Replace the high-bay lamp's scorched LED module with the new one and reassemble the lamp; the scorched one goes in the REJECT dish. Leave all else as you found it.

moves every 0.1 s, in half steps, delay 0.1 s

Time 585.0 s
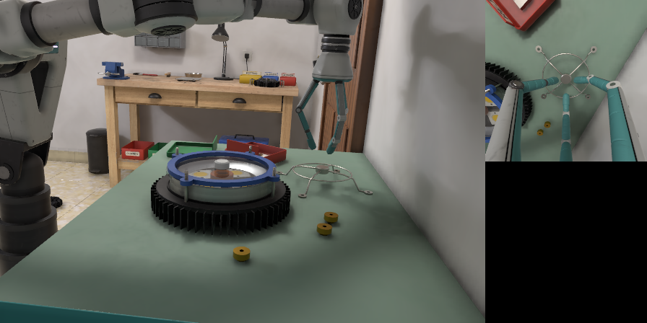C516 R548553462500600500596500472037t500475700i522513699m478512700e465484419

hold
hold
hold
R496514499500502500500e505506505
R497530496
R497548496
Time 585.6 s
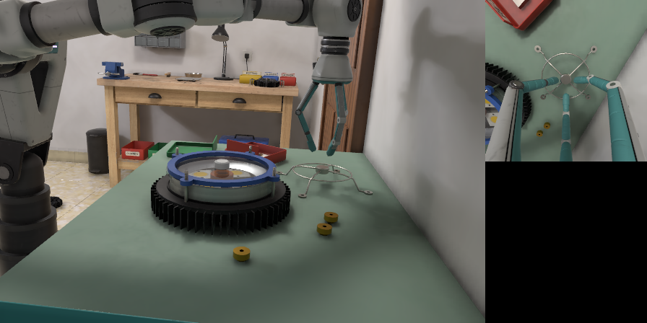C516 R548555462500600500596500471037t500475700i522513699m478512700e465484419

R498552498
R498546498
R498534500500500500500
hold
R496508503
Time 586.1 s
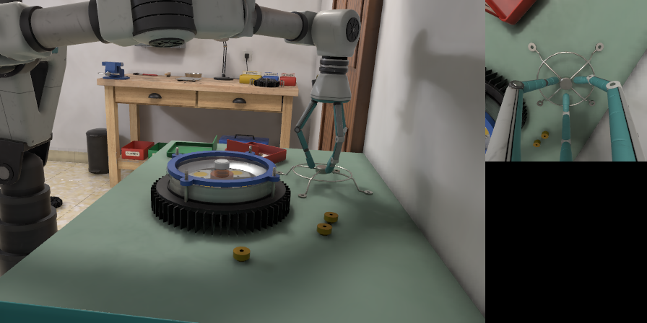C516 R548565461500600500596500471037t500475700i522513699m478512700e466489417

hold
R496498503t500504500i498499500m503499500
Rt500506500i496498500m504497500
Rt500506500m504497500
Rt500501499i496498500m504497500
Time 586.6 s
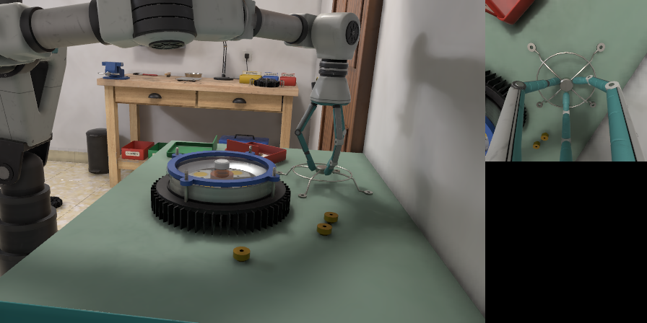C516 R548565461500600500596500471029t500480700i519512699m483510700e466489417

Ri496497500m504498500
Rt500509497i492494497m508496497
Rt500518495i483489493m517491493
Rt500524492i475485489m524486489
Rt500521493
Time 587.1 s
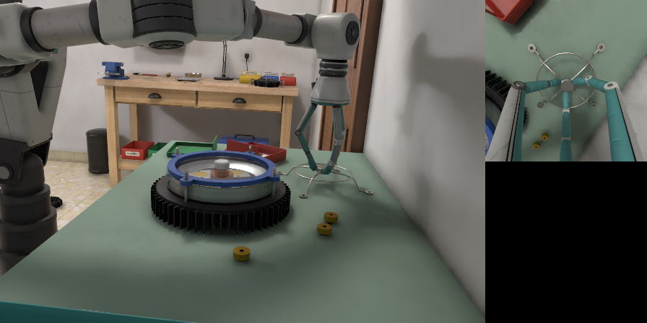C516 R548565461500600500596500471024t500483699i517511699m486509699e466489417

Ri475484489m524485489
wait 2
R496478503
R496456503
R498420502e497466519
R496392501e494452523
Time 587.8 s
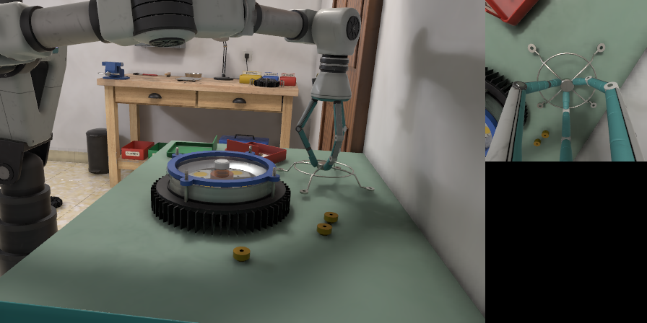C516 R548558461500600500596500471024t500483699i517511699m486508699e466486418

R489368496e489442516
R473358487e481434497
R439378464e470436445
R408410443e454446392
R381450424e437462353
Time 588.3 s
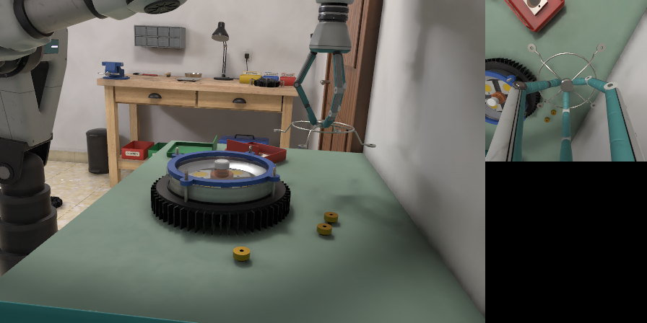C516 R541535457500600500596499471024t500483699i517511699m486508699e460473410

R367478416e427480345
R363494415500498502500e423492353
R361500416e416502363
R363500417e408504372
R363500417
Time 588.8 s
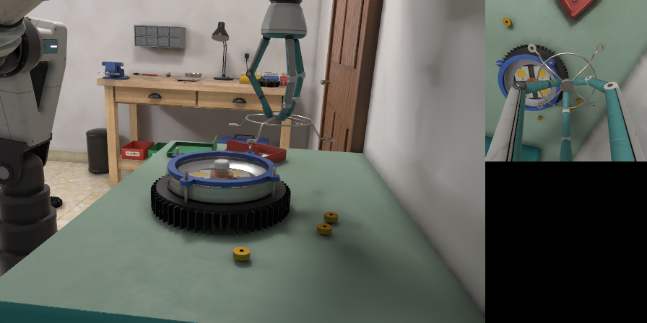C516 R510532437501600500596499472024t500483699i517511699m486508699e443470379

R372506422
R384516432
R420528453
R455536476
R482528493
